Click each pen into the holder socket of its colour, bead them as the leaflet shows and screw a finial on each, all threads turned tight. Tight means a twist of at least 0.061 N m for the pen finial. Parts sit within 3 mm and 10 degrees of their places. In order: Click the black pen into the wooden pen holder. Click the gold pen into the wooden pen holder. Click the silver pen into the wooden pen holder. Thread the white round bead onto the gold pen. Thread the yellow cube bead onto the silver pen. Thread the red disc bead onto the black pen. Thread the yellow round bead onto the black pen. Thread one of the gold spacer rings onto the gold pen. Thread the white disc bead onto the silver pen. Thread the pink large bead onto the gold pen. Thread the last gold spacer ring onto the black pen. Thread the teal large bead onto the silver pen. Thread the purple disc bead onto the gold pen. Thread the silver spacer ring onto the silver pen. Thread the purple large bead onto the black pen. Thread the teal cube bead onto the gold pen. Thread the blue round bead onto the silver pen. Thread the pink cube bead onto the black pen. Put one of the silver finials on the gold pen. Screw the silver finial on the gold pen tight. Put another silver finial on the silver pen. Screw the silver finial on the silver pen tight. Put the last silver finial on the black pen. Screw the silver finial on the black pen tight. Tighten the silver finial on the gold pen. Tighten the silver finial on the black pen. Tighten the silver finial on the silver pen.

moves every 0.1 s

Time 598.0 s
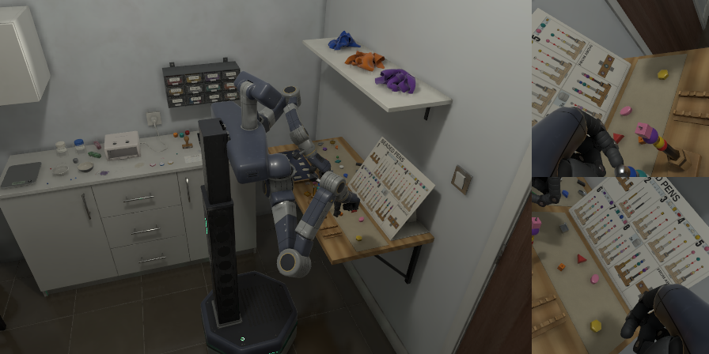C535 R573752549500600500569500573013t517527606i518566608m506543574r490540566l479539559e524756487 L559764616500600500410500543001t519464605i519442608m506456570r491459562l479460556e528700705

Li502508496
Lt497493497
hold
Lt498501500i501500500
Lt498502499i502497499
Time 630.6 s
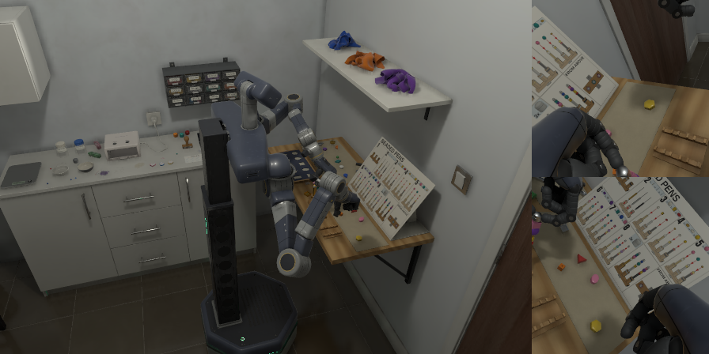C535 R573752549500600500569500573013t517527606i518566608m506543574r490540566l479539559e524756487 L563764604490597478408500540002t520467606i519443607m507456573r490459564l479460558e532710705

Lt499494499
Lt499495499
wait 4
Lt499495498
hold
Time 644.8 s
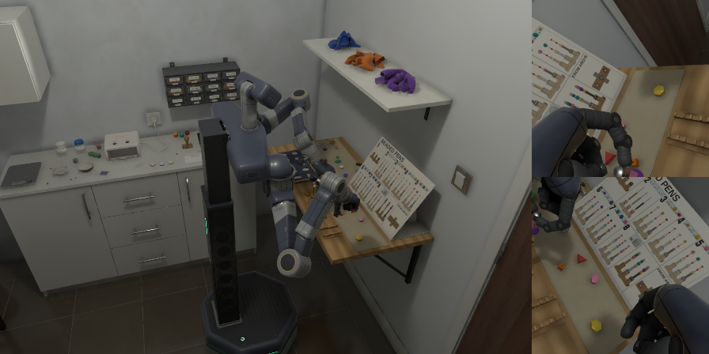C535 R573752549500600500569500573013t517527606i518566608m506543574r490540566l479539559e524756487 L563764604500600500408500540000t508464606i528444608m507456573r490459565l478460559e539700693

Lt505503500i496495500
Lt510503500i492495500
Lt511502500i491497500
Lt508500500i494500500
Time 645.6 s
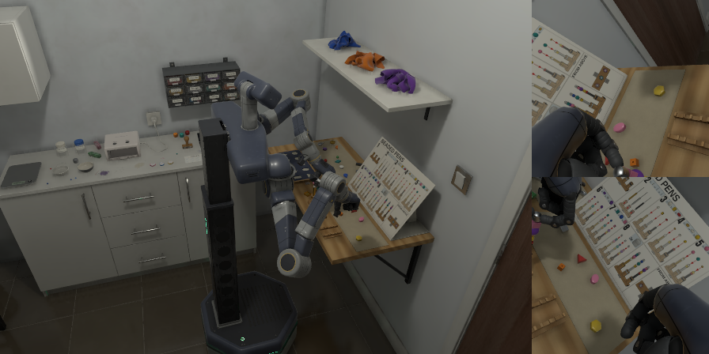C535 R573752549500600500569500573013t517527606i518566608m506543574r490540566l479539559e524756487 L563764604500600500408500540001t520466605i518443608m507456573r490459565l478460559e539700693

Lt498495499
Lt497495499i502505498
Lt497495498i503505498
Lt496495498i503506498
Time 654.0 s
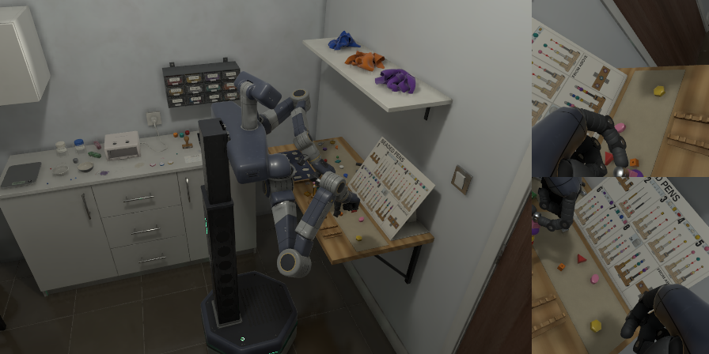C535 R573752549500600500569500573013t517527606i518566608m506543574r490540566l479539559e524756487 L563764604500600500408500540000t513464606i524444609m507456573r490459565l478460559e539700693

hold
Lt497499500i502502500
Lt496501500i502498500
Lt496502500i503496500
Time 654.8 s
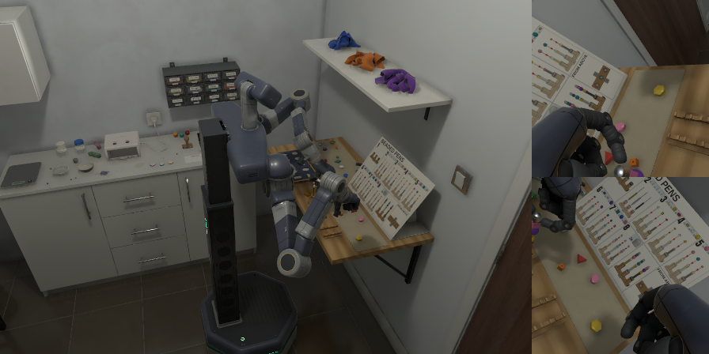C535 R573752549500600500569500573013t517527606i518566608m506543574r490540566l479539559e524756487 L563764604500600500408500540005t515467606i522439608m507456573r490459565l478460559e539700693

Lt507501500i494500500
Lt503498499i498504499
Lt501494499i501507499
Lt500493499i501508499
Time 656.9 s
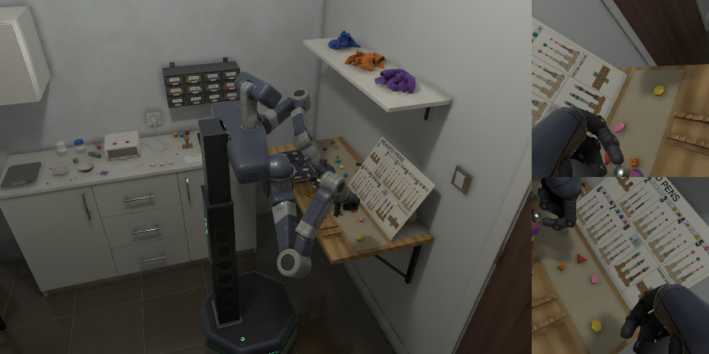C535 R573752549500600500569500573013t517527606i518566608m506543574r490540566l479539559e524756487 L563764604500600500408500540006t518468606i519438608m507456573r490459565l478460559e539700693

Lt502496499i500506499
Lt500494499i501508499
Lt499495499
Lt498495499
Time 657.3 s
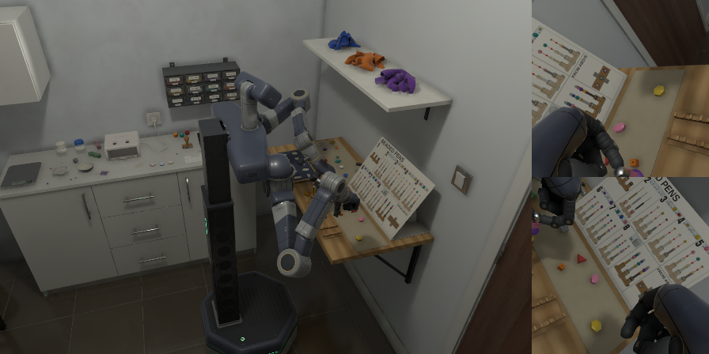C535 R573752549500600500569500573013t517527606i518566608m506543574r490540566l479539559e524756487 L563764604500600500408500540001t520466606i518443608m507456573r490459565l478460559e539700693

Lt497495498i501505498
Lt497495498i503505497
Lt496495498
Lt496494498i503506498
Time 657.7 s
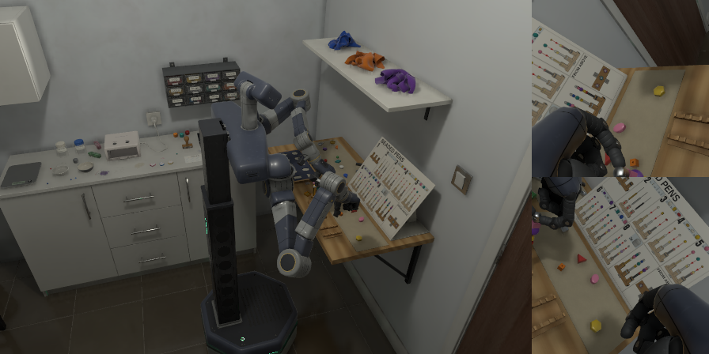C535 R573752549500600500569500573013t517527606i518566608m506543574r490540566l479539559e524756487 L563764604500600500408500540000t516465606i521443608m507456573r490459565l478460559e539700693

Lt497494498i502506498
Lt498493498i502507498
hold
Lt497499500i502501500
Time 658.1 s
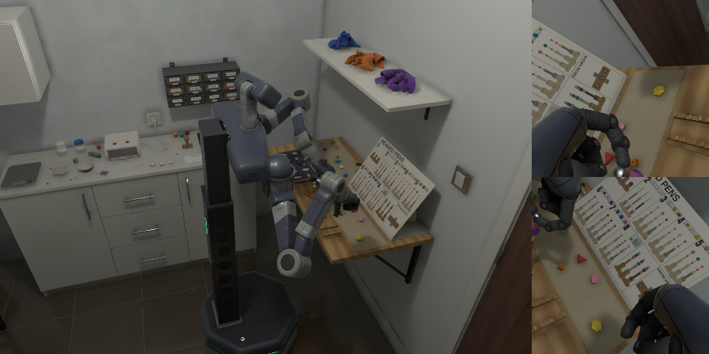C535 R573752549500600500569500573013t517527606i518566608m506543574r490540566l479539559e524756487 L563764604500600500408500540000t511463606i526445609m507456573r490459565l478460559e539700693

Lt496502500i503497500
hold
Lt500503500i500496500
Lt506503500i495495500
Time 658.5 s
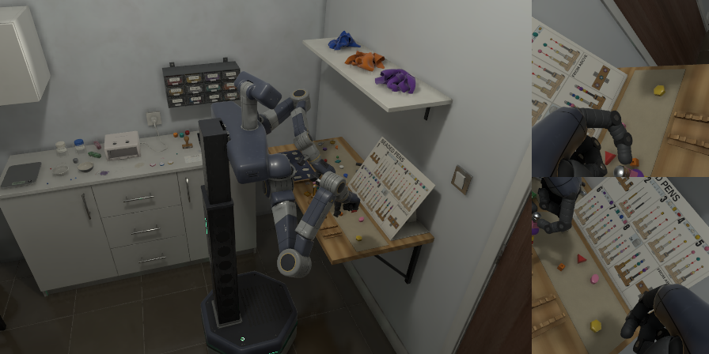C535 R573752549500600500569500573013t517527606i518566608m506543574r490540566l479539559e524756487 L563764604500600500408500540001t508465606i528442609m507456573r490459565l478460559e539700693

Lt511503500i491496500
Lt510502500i491497500
Lt507500499i495501499
Lt502497499i498505499
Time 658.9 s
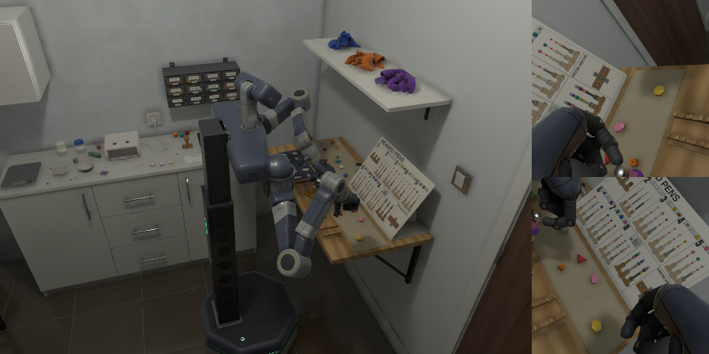C535 R573752549500600500569500573013t517527606i518566608m506543574r490540566l479539559e524756487 L563764604500600500408500540005t519468606i518438608m507456573r490459565l478460559e539700693

Lt500494498i501508498
Li501507499
Lt499495499
Lt498496499i501505498
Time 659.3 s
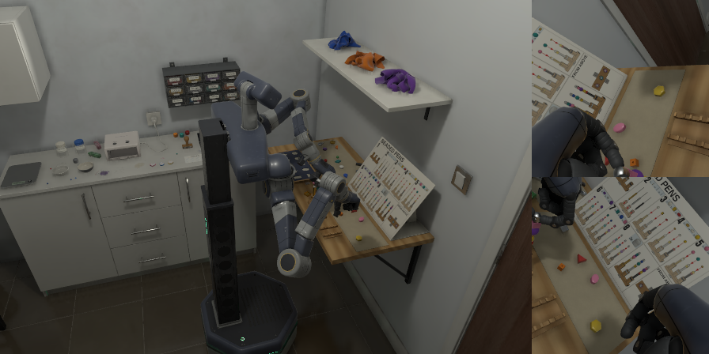C535 R573752549500600500569500573013t517527606i518566608m506543574r490540566l479539559e524756487 L563764604500600500408500540001t519465606i518443609m507456573r490459565l478460559e539700693

Lt497495499i502505498
Lt497495498i503505497
Lt496495498i503506497
Lt497494498i503506498
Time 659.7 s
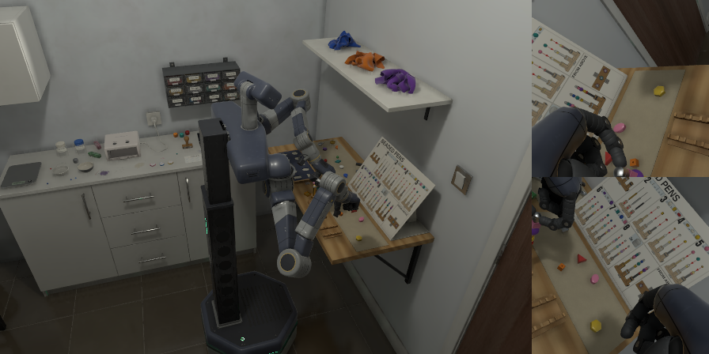C535 R573752549500600500569500573013t517527606i518566608m506543574r490540566l479539559e524756487 L563764604500600500408500540000t515465606i522443609m507456573r490459565l478460559e539700693

Lt497493498i502507497
hold
Lt497499500i502502499
Lt496501500i502499500
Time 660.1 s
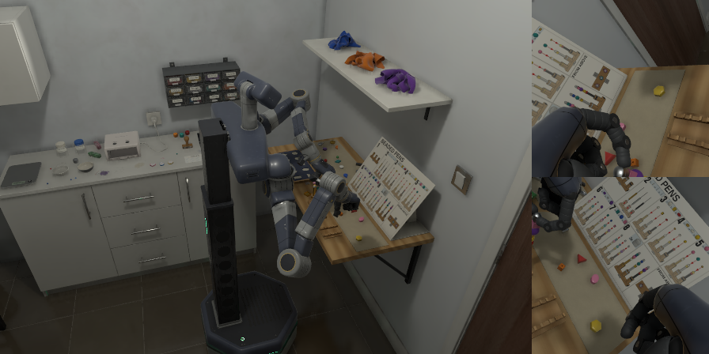C535 R573752549500600500569500573013t517527606i518566608m506543574r490540566l479539559e524756487 L563764604500600500408500540000t511463606i526445608m507456573r490459565l478460559e539700693

Lt496502500i503497500
Lt499503500i502496500
Lt504503500i497495500
Lt509503500i492495500
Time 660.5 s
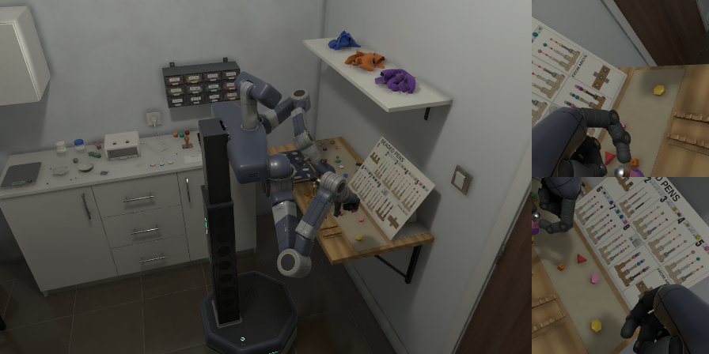C535 R573752549500600500569500573013t517527606i518566608m506543574r490540566l479539559e524756487 L563764604500600500408500540003t510466606i526440608m507456573r490459565l478460559e539700693

Lt511503500i490497500
Lt508501500i493500500
Lt504498499i497504499
Lt501495499i500507499
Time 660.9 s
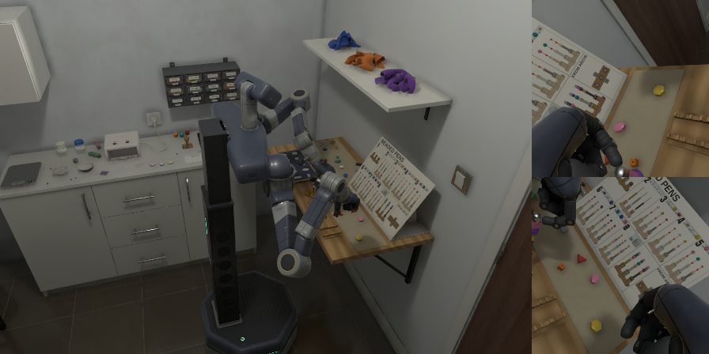C535 R573752549500600500569500573013t517527606i518566608m506543574r490540566l479539559e524756487 L563764604500600500408500540004t520467606i518440608m507456573r490459565l478460559e539700693

Lt500493498i501508498
Lt499495499
Lt498496499
Li502505498
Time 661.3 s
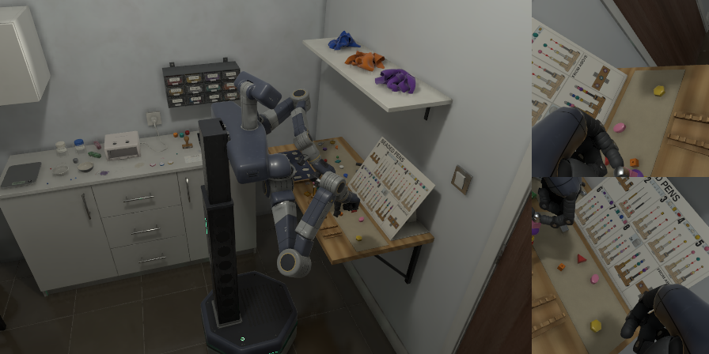C535 R573752549500600500569500573013t517527606i518566608m506543574r490540566l479539559e524756487 L563764604500600500408500540001t519465606i518443608m507456573r490459565l478460559e539700693

Lt497495498
Lt496495498i503506498
Lt496494498i503506498
Lt497494498i503506498
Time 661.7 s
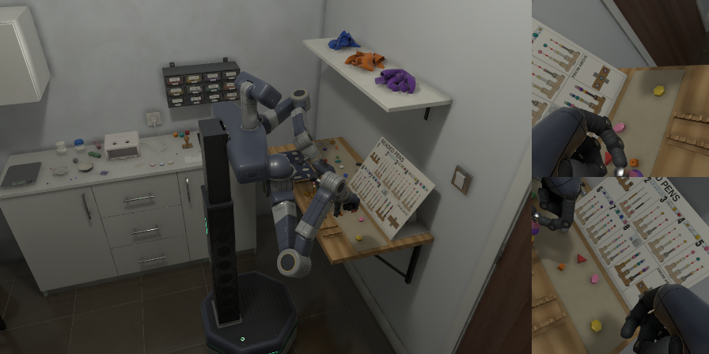C535 R573752549500600500569500573013t517527606i518566608m506543574r490540566l479539559e524756487 L563764604500600500408500540000t514465606i523444609m507456573r490459565l478460559e539700693

Lt498493498i502507497
Lt499493498
Lt496499500i502500500
Lt495502500i502497500
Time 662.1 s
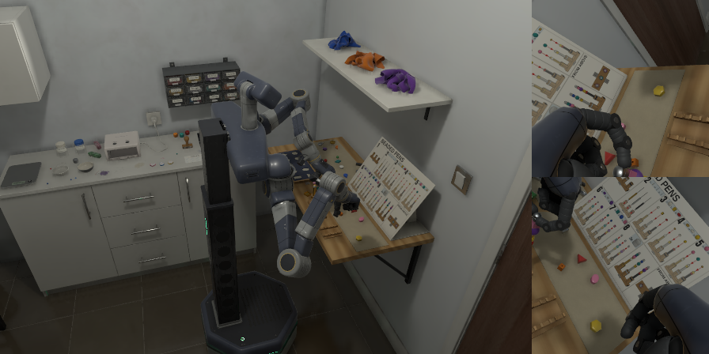C535 R573752549500600500569500573013t517527606i518566608m506543574r490540566l479539559e524756487 L563764604500600500408500540000t510463606i527446608m507456573r490459565l478460559e539700693

Lt497503500
Lt501503500i499495500
Lt507503500i494495500
Lt511503500i491496500
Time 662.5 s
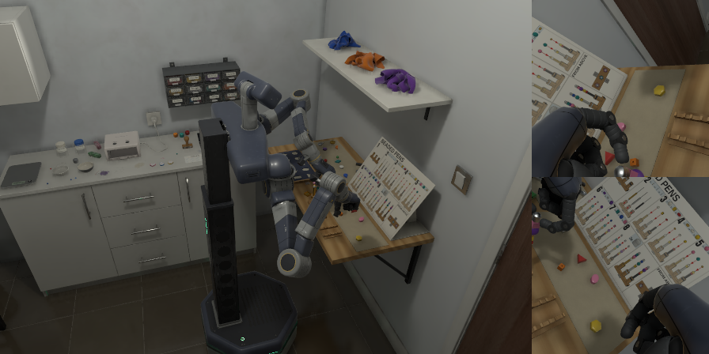C535 R573752549500600500569500573013t517527606i518566608m506543574r490540566l479539559e524756487 L563764604500600500408500540004t512466606i524439608m507456573r490459565l478460559e539700693

Lt510502500i492498500
Lt506500499i496502499
Lt502497499i499506499
Lt500494498i501508498
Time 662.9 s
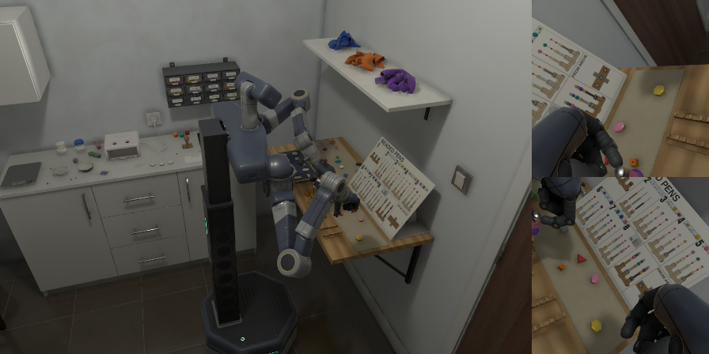C535 R573752549500600500569500573013t517527606i518566608m506543574r490540566l479539559e524756487 L563764604500600500408500540002t520466606i518442608m507456573r490459565l478460559e539700693

Lt499494499i501507499
hold
Lt498495499i501505498
Lt497495498i502505497
Lt496495498i503505498
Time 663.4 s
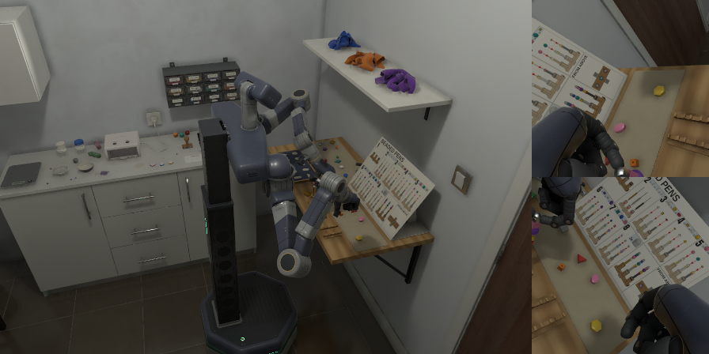C535 R573752549500600500569500573013t517527606i518566608m506543574r490540566l479539559e524756487 L563764604500600500408500540001t518465607i519443609m507456573r490459565l478460559e539700693

Lt496494498i503506498
Lt497494498i503506498
Lt498493498i502507498
Lt499493498
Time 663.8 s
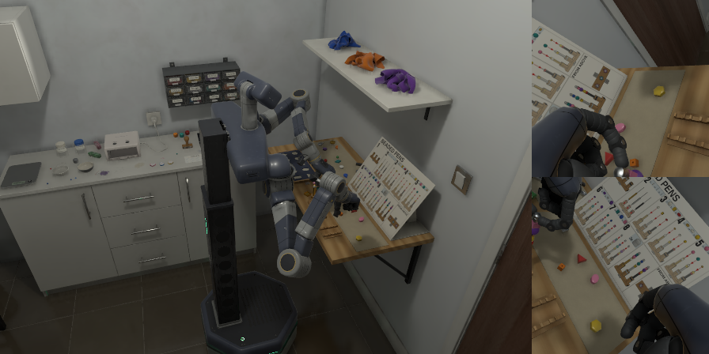C535 R573752549500600500569500573013t517527606i518566608m506543574r490540566l479539559e524756487 L563764604500600500408500540000t513464606i524444609m507456573r490459565l478460559e539700693

Lt497499500i502501500
Lt496501500i503498500
L499501501t496502499i503497499
Lt499503499i501496499
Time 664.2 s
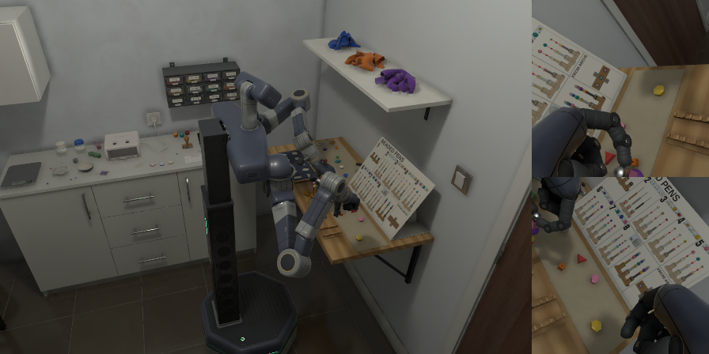C535 R573752549500600500569500573013t517527606i518566608m506543574r490540566l479539559e524756487 L563764604500600500408500540000t508464606i528444609m507456573r490459565l478460559e539700693

Lt505503500i496495500
Lt510503500i492496500
Lt511503500i491497500
Lt507501500i494500500
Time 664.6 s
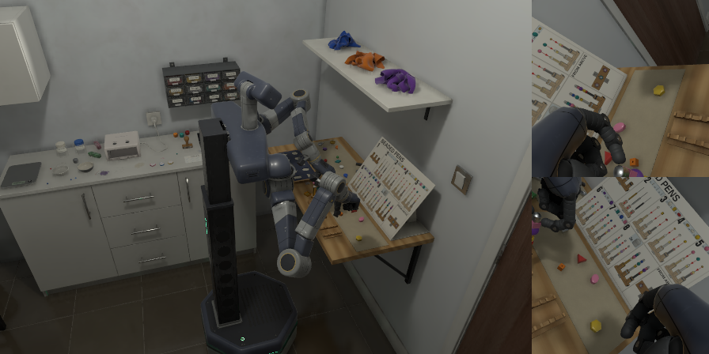C535 R573752549500600500569500573013t517527606i518566608m506543574r490540566l479539559e524756487 L563765604500600500408500540005t517468606i521439608m507456573r490459565l478460559e539700693

Lt503498499i498504499
Lt501494499i501508499
Lt500493498i501508498
Lt499495499
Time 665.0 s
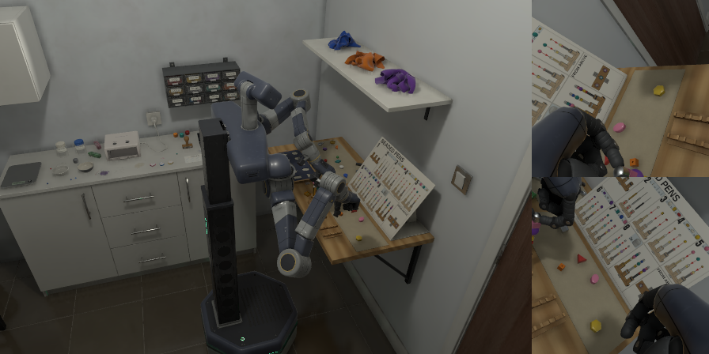C535 R573752549500600500569500573013t517527606i518566608m506543574r490540566l479539559e524756487 L563764604500600500408500540001t520466606i519443608m507456573r490459565l478460559e539700693

Lt498495499
Lt498495499i502505498
Lt497495498
Lt496495498i503506498
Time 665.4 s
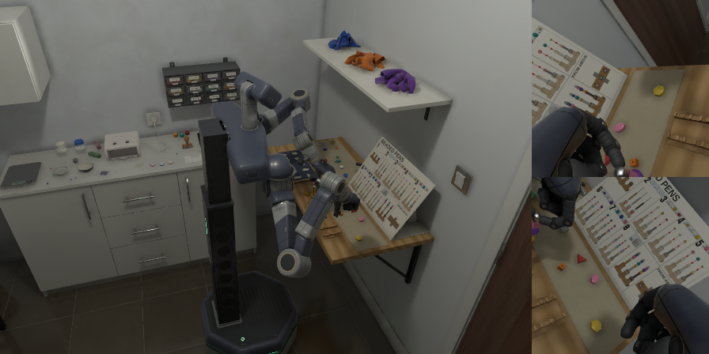C535 R573752549500600500569500573013t517527606i518566608m506543574r490540566l479539559e524756487 L563764604500600500408500540000t517465606i520443609m507456573r490459565l478460559e539700693

Lt496494498i503506498
Li503507497
Lt498493498
hold
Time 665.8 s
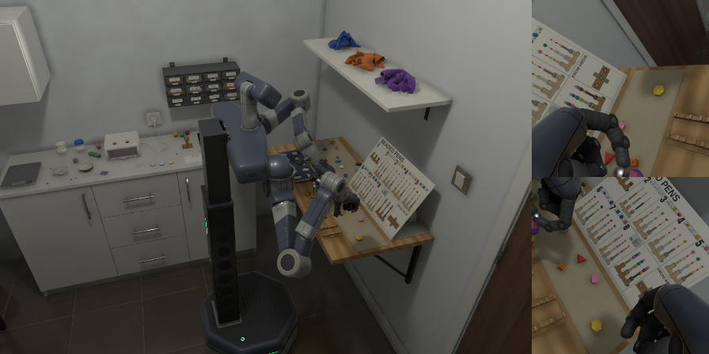C535 R573752549500600500569500573013t517527606i518566608m506543574r490540566l479539559e524756487 L563764604500600500408500540000t512463606i526445608m507456573r490459565l478460559e539700693

Lt496500500i502500500
Lt496502500i503497500
Lt497503500
Lt502503500i498495500
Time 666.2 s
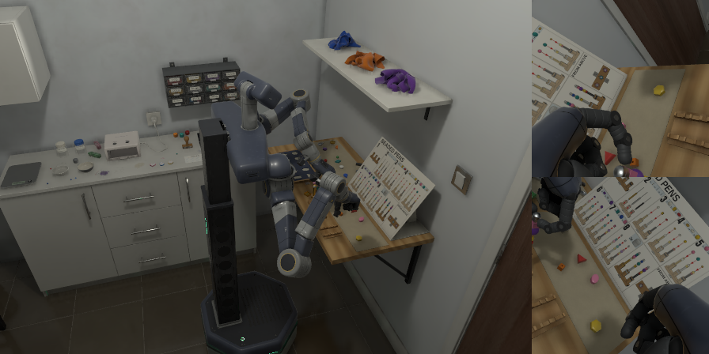C535 R573752549500600500569500573013t517527606i518566608m506543574r490540566l479539559e524756487 L563765604500600500408500540001t508465606i528443608m507456573r490459565l478460559e539700693

Lt508503500i493495500
Lt511503500i490496500
Lt510502500i493499500
Lt505499499i497503499
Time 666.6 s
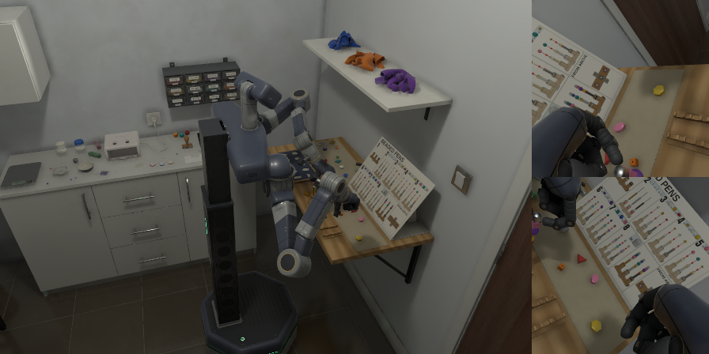C535 R573752549500600500569500573013t517527606i518566608m506543574r490540566l479539559e524756487 L563764604500600500408500540006t520468606i518438608m507456573r490459565l478460559e539700693

Lt501496499i500507499
Lt500493498i501508498
Lt499495499
Lt498496499
Lt497496499i501505498
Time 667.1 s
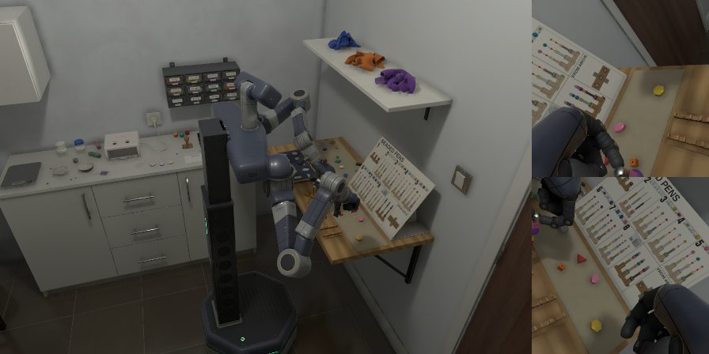C535 R573752549500600500569500573013t517527606i518566608m506543574r490540566l479539559e524756487 L563764604500600500408500540001t519465606i519443608m507456573r490459565l478460559e539700693

Lt497495498i502505498
Lt497495498i503506498
Lt496494498i503506498
Lt496494498i502507497
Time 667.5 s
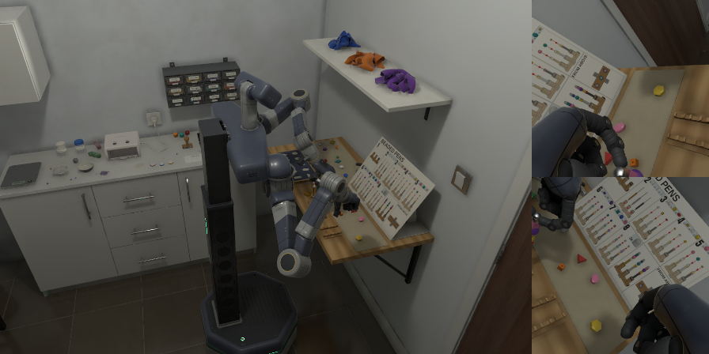C535 R573752549500600500569500573013t517527606i518566608m506543574r490540566l479539559e524756487 L563764604500600500408500540000t515465606i523443609m507456573r490459565l478460559e539700693

Lt497493498i502507497
Lt498493498
Lt497499500i502501500
Lt495502500i502497500
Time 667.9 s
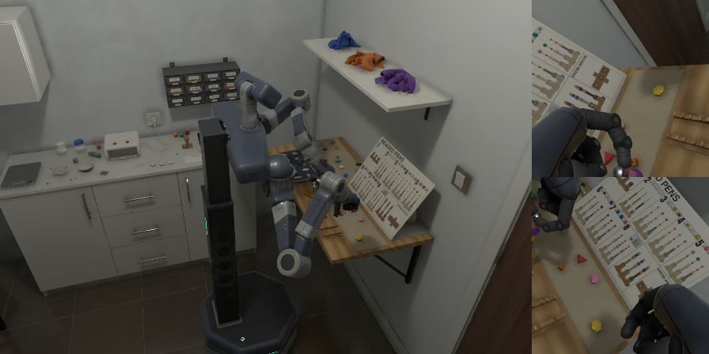C535 R573752549500600500569500573013t517527606i518566608m506543574r490540566l479539559e524756487 L563764604500600500408500540000t511463606i527446608m507456573r490459565l478460559e539700693

Li502496500
Lt500503500i500496500
Lt506503500i495495500
Lt511503500i491496500
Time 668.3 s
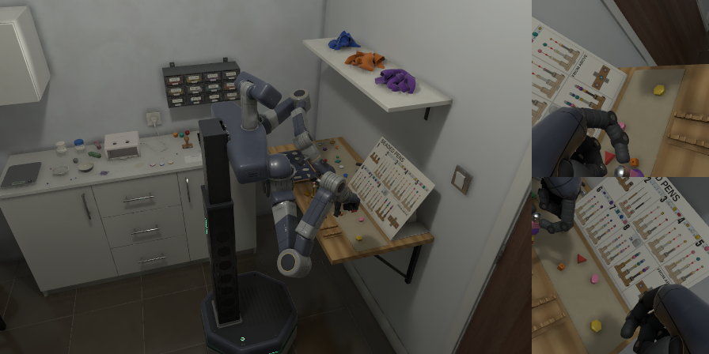C535 R573752549500600500569500573013t517527606i518566608m506543574r490540566l479539559e524756487 L563765604500600500408500540004t512467606i525440608m507456573r490459565l478460559e539700693

Lt511502500i492497500
Lt507500499i495501499
Lt502497499i498505499
Lt500494499i501508499
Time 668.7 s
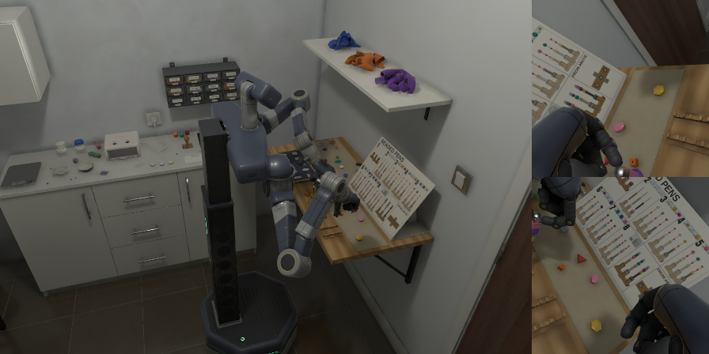C535 R573752549500600500569500573013t517527606i518566608m506543574r490540566l479539559e524756487 L563764604500600500408500540003t520466606i518441608m507456573r490459565l478460559e539700693

Lt498494499i501508499
hold
Li501505498
Lt497495498
Lt497495498i503505497
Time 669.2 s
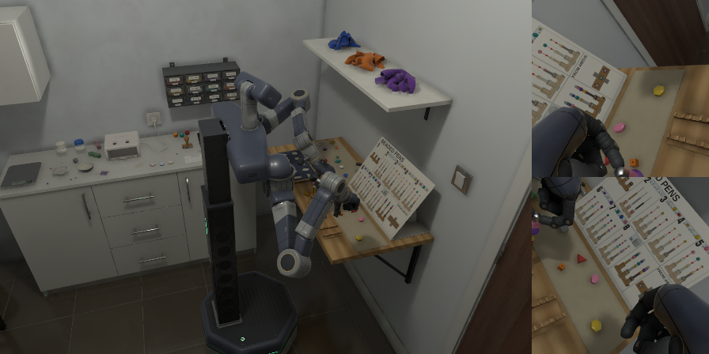C535 R573752549500600500569500573013t517527606i518566608m506543574r490540566l479539559e524756487 L563764604500600500408500540001t518465606i519443609m507456573r490459565l478460559e539700693

Lt496495498i503506497
Lt496494498i503506498
Lt496493498i502507498
hold
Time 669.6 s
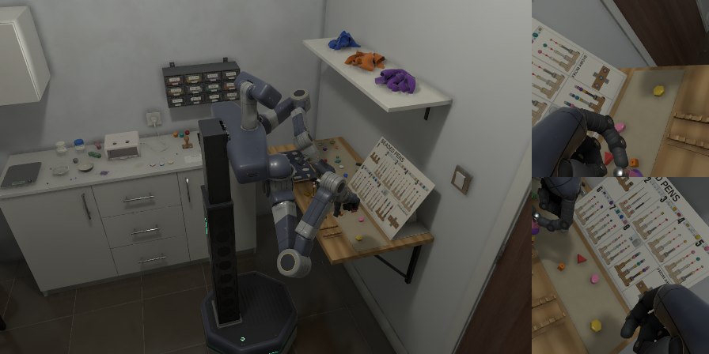C535 R573752549500600500569500573013t517527606i518566608m506543574r490540566l479539559e524756487 L563764604500600500408500540000t514464607i524444609m507456573r490459565l478460559e539700693

Lt499494499i500505498
Lt498497499i501502498
Lt495501499i502499499
Lt495502499i503497499
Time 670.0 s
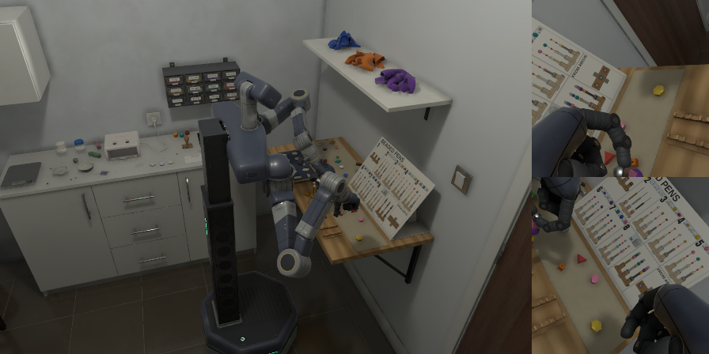C535 R573752549500600500569500573013t517527606i518566608m506543574r490540566l479539559e524756487 L563764604500600500408500540000t511463607i527445608m507456573r490459565l478460559e539700693

Lt498503499i501496500
Lt504503500i498495500
Lt508503500i494496500
Lt509503500i492497500
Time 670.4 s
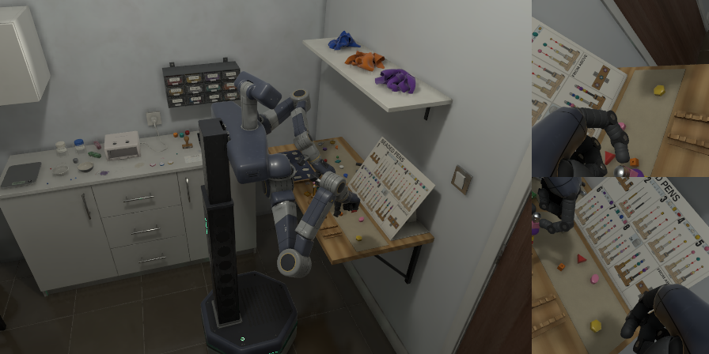C535 R573752549500600500569500573013t517527606i518566608m506543574r490540566l479539559e524756487 L563765604500600500408500540004t512467606i525440608m507456573r490459565l478460559e539700693

Lt499500500i501500500
Lt501501500i498498500m500500501
Lt502502501i497498500r500500501l500501501
Lm499500501
